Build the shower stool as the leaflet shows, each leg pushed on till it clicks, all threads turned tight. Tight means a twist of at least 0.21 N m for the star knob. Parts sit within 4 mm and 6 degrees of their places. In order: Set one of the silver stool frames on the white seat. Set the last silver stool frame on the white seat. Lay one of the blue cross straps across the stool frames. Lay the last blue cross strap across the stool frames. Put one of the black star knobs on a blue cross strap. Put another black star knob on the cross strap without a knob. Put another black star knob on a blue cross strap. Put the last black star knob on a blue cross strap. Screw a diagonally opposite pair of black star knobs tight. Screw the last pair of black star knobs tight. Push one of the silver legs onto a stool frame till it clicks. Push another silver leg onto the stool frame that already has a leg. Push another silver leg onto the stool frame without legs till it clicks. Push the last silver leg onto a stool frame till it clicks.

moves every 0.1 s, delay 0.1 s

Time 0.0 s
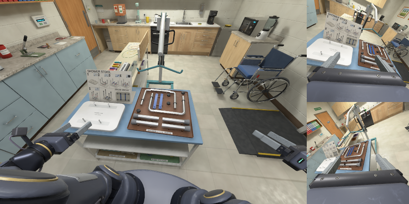C546 R607598301472529592591539515110e562534232 L416602316521534592596474487110e463535245

hold
B501503500
B502510501
B504520503
R497499501 L497501501 B507531504
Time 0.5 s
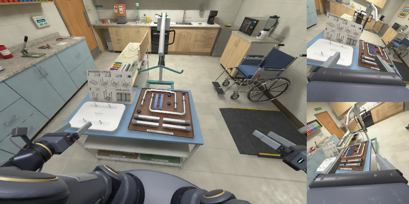C546 R606598301472529592591539516110e562534232 L415602316521534592596475487110e463535244

B509540505
B510548506
B511554507
B513560508
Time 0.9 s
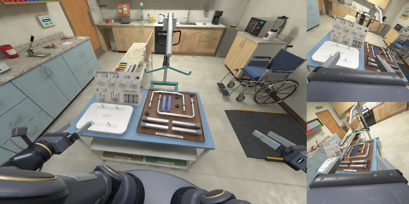C546 R606598301472529592591539516110e564534230 L415602316521534592596475487110e465535244

B514564509
B514567509
B515569509
B514566509
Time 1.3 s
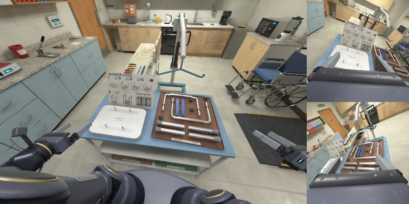C546 R607598301472529592591539516110e565534230 L416602316521534592596475487110e466535243

B514564508
B513560508
B512556507
B510548506
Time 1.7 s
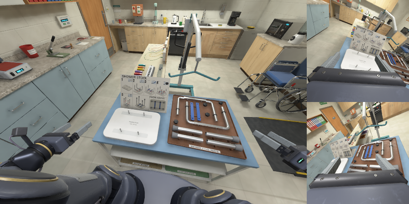C546 R607598301472529592591539515110e565534230 L416602316521534592596474487110e466535243

B509540505
B507531504
B505521503
B502511502
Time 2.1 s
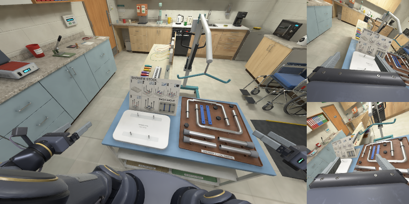C546 R607597301472529592591539515110e564534231 L416602316521534592596474487110e465535244

hold
hold
hold
hold
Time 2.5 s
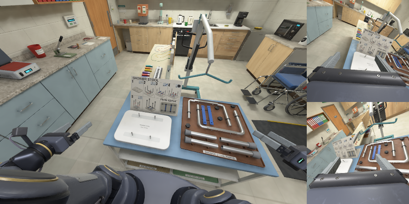C546 R607598301472529592591539515110e562534232 L416602316521534592596475487110e463535245

R499499502500499499460
R503500512498497497460
R506501524495494494460
R508503531493490491460
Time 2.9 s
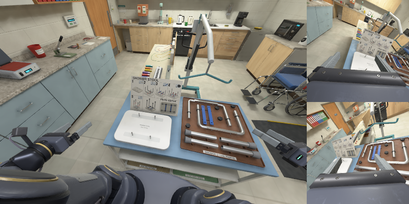C546 R608598304470532590591537518096e564534232 L416602316521534592596474487110e463535245

R510505533493488489460
R512511533493487489462
R513516531493486490500
R514521528493486490500
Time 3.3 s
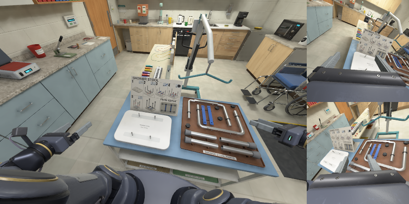C546 R612601318460546579591525531052e575537235 L416602316521534592596474487110e463535245

R514524524493486490500
R514528521494485491500
R514531519495484492500
R514533517495484492500
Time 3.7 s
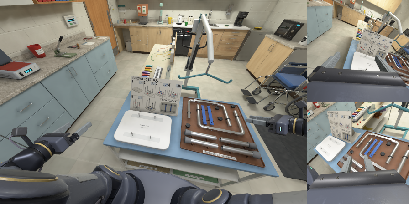C546 R619612328451559564585518549036e591543244 L416602316521534592596474487110e463535244

R515535517495483492500
R515537515496483493500
R515537513497483493500
R515537512498482493500
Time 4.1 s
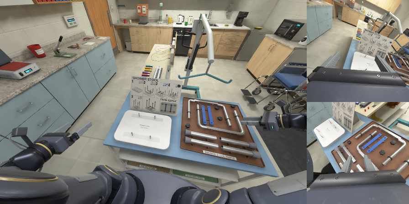C546 R625628335444568546572513568036e605555257 L415602316521534592596475487110e462535244

R515538512499482494500
R515539511500482495500
R514540510501482495500
R513540509502482495500
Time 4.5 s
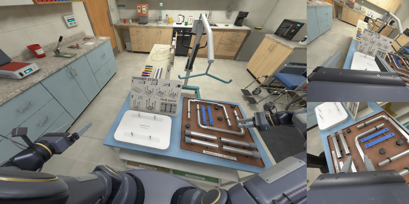C546 R632645340439574529552509585036e615570270 L415602316521534592596475487110e462535244

R512539508503482495500
R510536507504485496500
R506531505503488497500
R503523503502492497500
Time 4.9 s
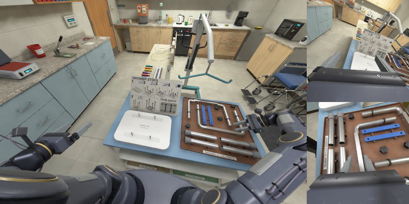C546 R637661343438576518530502595036e620589281 L415602316521534592596475487110e462535244

R500514502502495498500
R499507500
hold
hold
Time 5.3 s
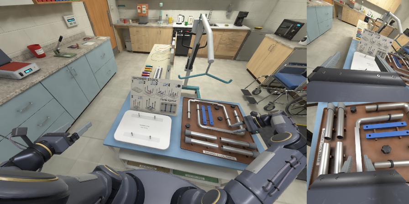C546 R638667344438577515523500597036e620596284 L415602316521534592596475487110e462535244

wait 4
R499498499
R499497498
hold
hold
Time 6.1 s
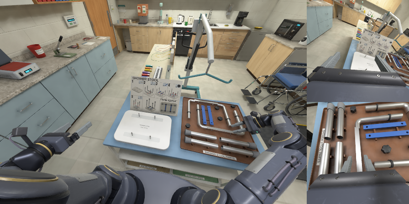C546 R638666344438577515524500597036e620595284 L415602316521534592596475487110e463535244

hold
R498509501
R497518503500501500500
R496522502
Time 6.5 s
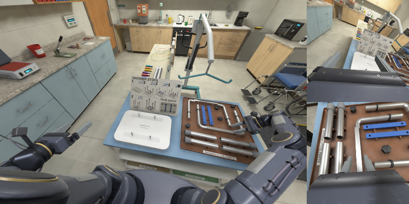C546 R638668344438577515524500597036e621596284 L416602316521534592596475487110e463535244

R496521501
R496520501
R496517501
R497509500
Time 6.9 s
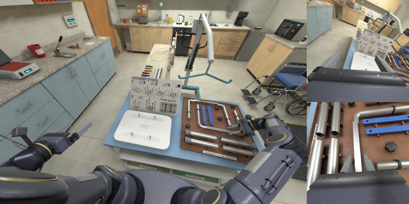C546 R636677345438577515525500597036e621601286 L415602316521534592596475487110e463535244

hold
R499499499
R499499499500500499464
hold
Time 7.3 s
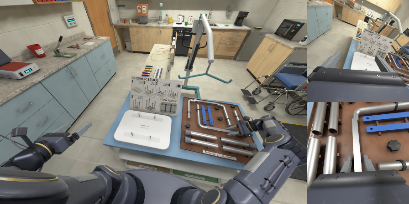C546 R636680345438577516525500597036e621602286 L415602316521534592596475487110e463535244

hold
hold
hold
hold
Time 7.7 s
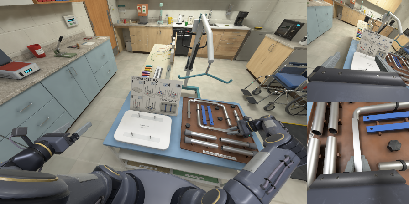C546 R635680345439578515525500597020e621602286 L415602316521534592596475487110e463535244

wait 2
R499487500 L504503509503504499460
R498474500501500500500 L509506519506508499460
R492465501504499501500 L512508526509512498460
R483463502507499502500e499468483 L514508528510514498500
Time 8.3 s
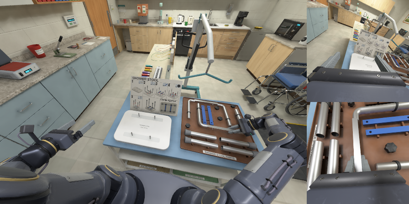C546 R635674345439578516524500597020e620598285 L418603321529528592594475478110e456535245

R469466504512498503500 L515508528511515499460
R457468506516497504500 L515508527512515500470
R450474507518497504500 L514507526512515500500
R447476508519497503500 L514507527513515500500
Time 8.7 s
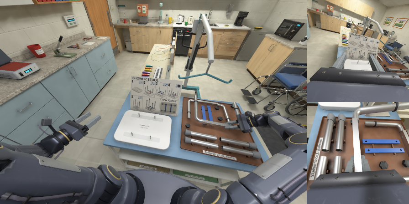C546 R621661348436572527522483596020e619583277 L425607334549513586586479454070e435535255

R447479508520497502500 L515507527513515501500
R446481509520497502500 L515508527512514502500
R446484509520497502500 L515507527512513503500
R445486509520497501500 L516508529513513504500
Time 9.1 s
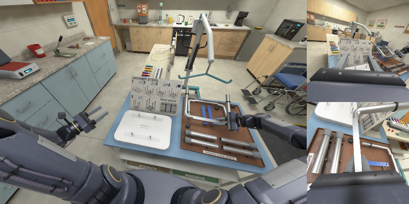C546 R599653352433561543518458589020e617572268 L432610346566500575575491434060e419540272

R446487510519497501500 L516508530513513504500
R445488511519497500500 L517509531513513505500
R447491511519497500500e512515496 L518509532513512506500
R446492511520497499500e516525499 L519509535513511507500
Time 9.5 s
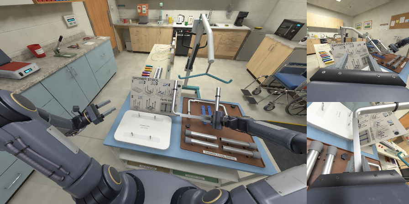C546 R576648357432548555514435575020e617570264 L440614359580492560560509421060e410549288

R446493512520497499500e519534504 L521509539513510509500
R446494512519496498500e520543509 L522509540512508510500
R446494513519496498500 L524509543511507511500
R446495513519496497500 L525510545510506512500
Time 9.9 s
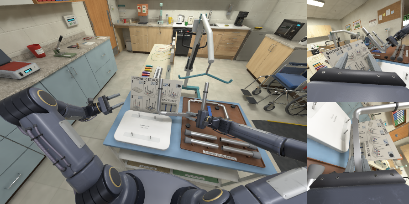C546 R553646362430535563508416554020e624582265 L449618376589493546545531417060e408558302

R447495513519496497500 L526508546509505514500
R448495513518496497500 L527506546508503515500
R454496511515497498500 L529504547506501516500
R464498508511498499500 L530502546504499516500
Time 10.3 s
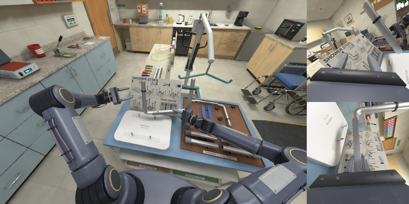C546 R529644368429522566498405530020e627615278 L463622398592508538529552420060e415566316

R476498505507498500500 L531498543501498517500
R484498502504499500500 L533494540499497518500
R493498500 L534490533497496518500
L535486527496496519500
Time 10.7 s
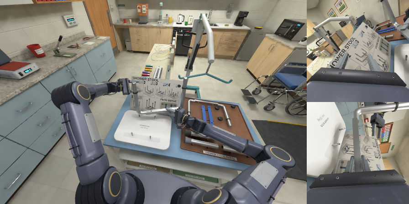C546 R521644370428519567497403523020e625623282 L475621414588527540518557420060e424566321

L533482517494495518500
L532480507493495517500
L529479496492495517500
L526480488491495517500
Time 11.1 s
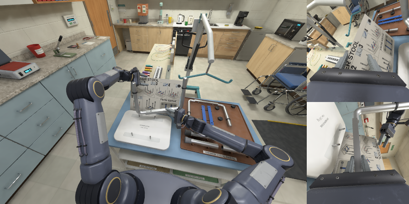C546 R521644370428518567497403523020e624624282 L490614420575552541508553416060e439560321

L523482481490495516500
L519486477490495515500
L517489474489495515500
L514493471488495515500
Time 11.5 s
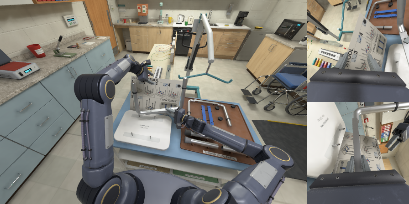C546 R521644370428518567497403523020e624624282 L499608412557574536503542409060e454552314

L512498470487496514500
L511500469486496513500
L509503469486496513500
L508506468486496513500
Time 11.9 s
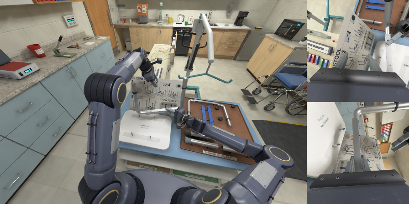C546 R521644370428518567497403523020e624624283 L504607399538589524502525403060e464549309

L507510469486496512500
L506513469485496511500
L505516470484496511500
L505519469484496511500
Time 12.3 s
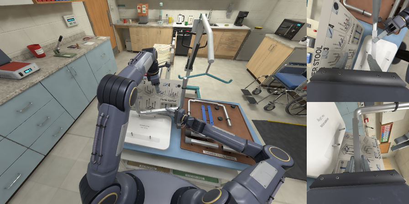C546 R521644370428518567497403523020e624624283 L507611387521598506505505400060e473550307

L504526470485497510500
L504530471486497509500
L503532476488497507500
L502528483492498505500
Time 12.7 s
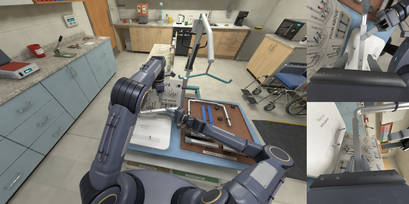C546 R521644370428518567497403523020e624624283 L509623375506599485511485402060e480554309

L500521489495499502500
L500513493497500501500
L499506497
hold
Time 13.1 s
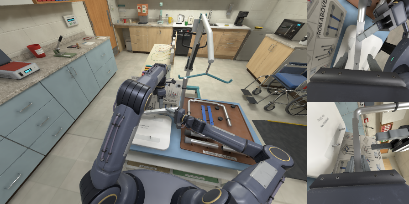C546 R521644370428518567497403523020e624624283 L510631371503598478513478403060e483557310

L499500499
hold
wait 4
L499498499
hold
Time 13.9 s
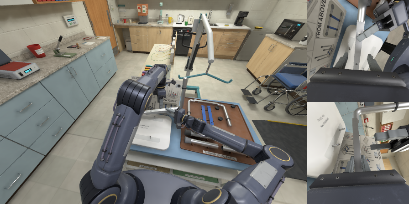C546 R521644370428518567497403523020e624624283 L510632371503598478513478403060e483557310

hold
hold
L499507497
L499514495e505502499
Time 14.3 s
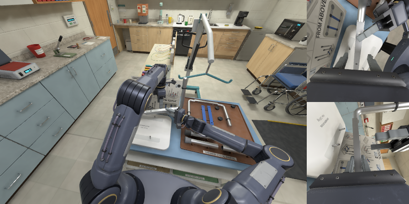C546 R521644370428518567497403523020e624624283 L510631371503598478513478403060e483557310

L500518494500500499500e506503499
L500519495e504503501
L500519495
L499518495501500499500
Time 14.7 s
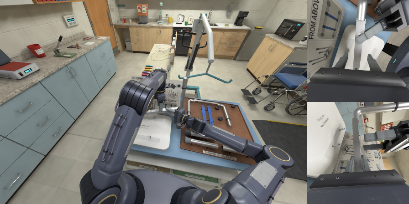C546 R521644370428518567497403523020e624624283 L510639369504598478513478403060e485558310

L500516496
L500513496
L500508497
hold
